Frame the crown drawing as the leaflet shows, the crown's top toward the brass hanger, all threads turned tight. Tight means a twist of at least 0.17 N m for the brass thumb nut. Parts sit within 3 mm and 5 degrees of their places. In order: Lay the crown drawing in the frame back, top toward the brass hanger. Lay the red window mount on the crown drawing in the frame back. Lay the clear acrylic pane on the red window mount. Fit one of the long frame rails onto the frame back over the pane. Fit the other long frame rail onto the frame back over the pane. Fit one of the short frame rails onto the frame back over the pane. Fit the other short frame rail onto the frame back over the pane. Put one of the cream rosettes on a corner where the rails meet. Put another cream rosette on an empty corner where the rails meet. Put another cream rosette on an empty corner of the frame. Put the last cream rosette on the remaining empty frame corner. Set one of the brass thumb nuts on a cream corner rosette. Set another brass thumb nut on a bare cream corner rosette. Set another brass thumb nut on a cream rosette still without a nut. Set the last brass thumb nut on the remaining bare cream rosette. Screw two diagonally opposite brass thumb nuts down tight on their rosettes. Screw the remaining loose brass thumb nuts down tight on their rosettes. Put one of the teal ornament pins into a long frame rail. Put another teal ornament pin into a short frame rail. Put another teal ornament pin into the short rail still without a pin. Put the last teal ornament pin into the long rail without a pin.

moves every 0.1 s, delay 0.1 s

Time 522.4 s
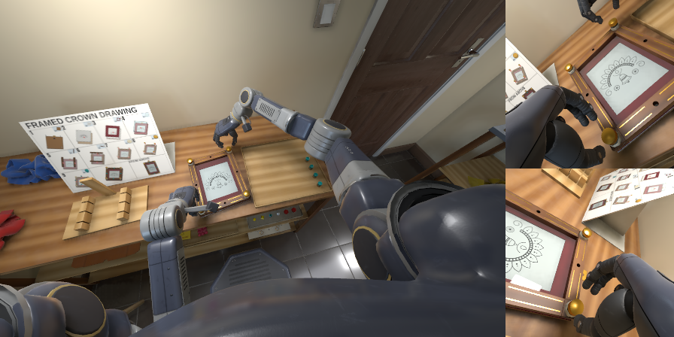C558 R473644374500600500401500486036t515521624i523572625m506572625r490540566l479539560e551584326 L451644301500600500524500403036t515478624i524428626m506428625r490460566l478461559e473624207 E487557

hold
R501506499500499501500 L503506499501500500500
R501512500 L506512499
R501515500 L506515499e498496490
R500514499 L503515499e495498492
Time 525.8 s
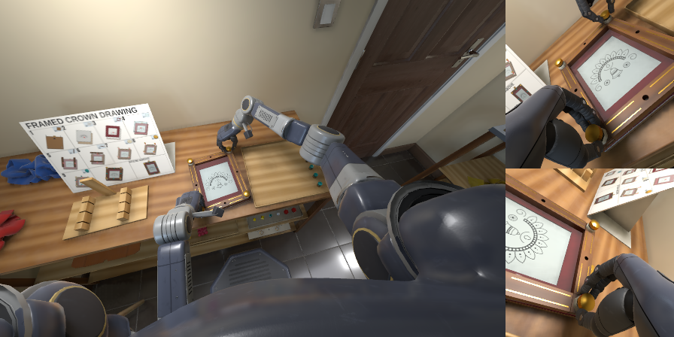C558 R473653374500600500401500486019t515529624i523563625m506563626r490541557l478541552e548587324 L454653301500600501524500403018t515471624i524439626m506439625r490458557l478459552e474622201 E487557

hold
Rt500509498i500496499r499501499l500501499 L500500498500511500500
Rt501511497m499492497 L500501498500531500500
Rr500501499 L500500499500546500500m500504498r500499499
Ri499496499r500501499 L500500499500553500500t501490498m500505498
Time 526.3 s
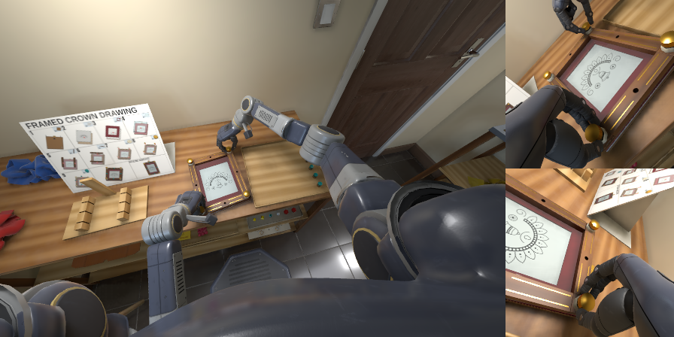C558 R473653374500600500401500486018t515529624i524563625m507563626r490542556l478542551e548587324 L453653301500600500504500400017t515471624i524438626m506439625r490458556l478459551e471623202 E487557

Rt500509498 L500500499500556500500t501488497i499509497
Rt500507498i499497499m500493497 L500499498500557500500
L500500498500557500500
L500500498500556500500
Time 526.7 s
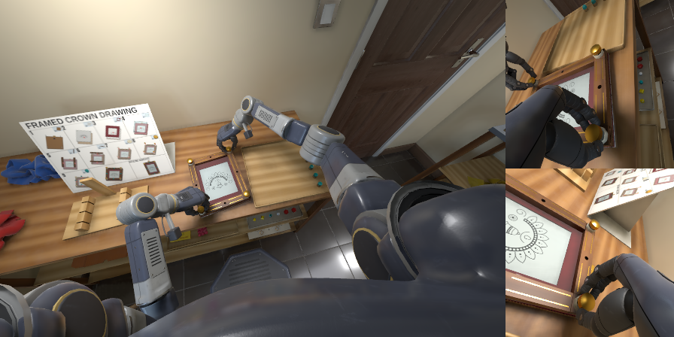C558 R473653374500600500401500486018t515529624i523563625m506563626r490543556l478542551e548587324 L454653301500600501423500437017t515471624i525439626m507439625r490457556l478458551e457631218 E487557

L500499498500550500500
L499499499499536500500
L499499499499524500500e481497521
L500499499500519500500e478496514
